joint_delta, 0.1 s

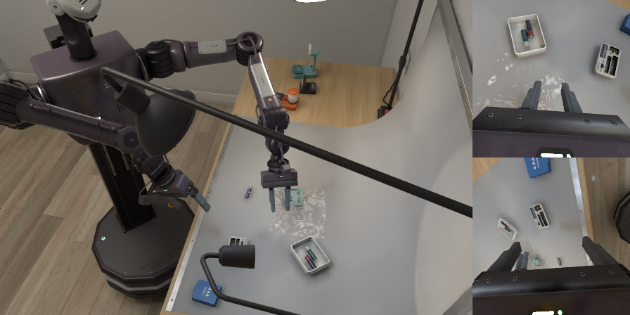R joints 130 5 -130 102 -29 12 -111, 513 84 193, 30 34 -89, -77 -47 -43, 110. L joints 95 70 -113 92 -37 5 -92, 598 350 82, 50 -28 -82, -44 -90 3, 36. Torso joints 689. Camera 1202 -149 1131, -60 34 -72, 53 84 -4

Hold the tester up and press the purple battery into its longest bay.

R425523510491524392597500 L489599495589527525406500
